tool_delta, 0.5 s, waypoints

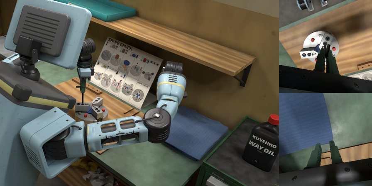R 203 731 1118, 0 100 -1, -65 0 -76, 22. L -186 701 1193, -3 100 -1, -31 0 95, 6. Base. Camera 893, 6 50 86, 99 -11 0

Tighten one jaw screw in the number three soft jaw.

R500500500 L500498501504500363494 B500500500
